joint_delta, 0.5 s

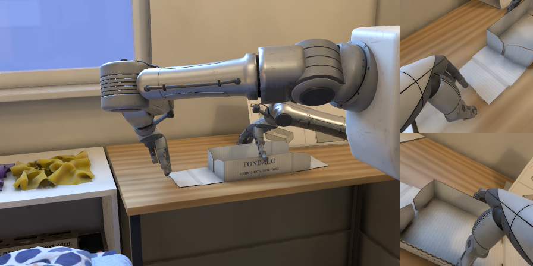R joints 49 7 -53 87 20 -80 72, 656 125 811, -9 25 -96, 100 4 -8, 104, tips 6 -35 117, 25 136 119, 6 134 120, -11 136 115. L joints 49 76 -64 95 96 -46 14, 619 413 811, -30 -22 -93, -93 30 22, 27, tips 14 -21 134, 16 -81 136, 7 -47 80, -11 -44 71. Torso joints 676. Base. Camera -709 713 1305, 92 -28 -27, -29 -96 -1

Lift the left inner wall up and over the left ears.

R493502494499488513502500t501507505i499499501m500499501r500499501 L491485496488489509498501t500500500i500500500m500500500r500500500 B500500500
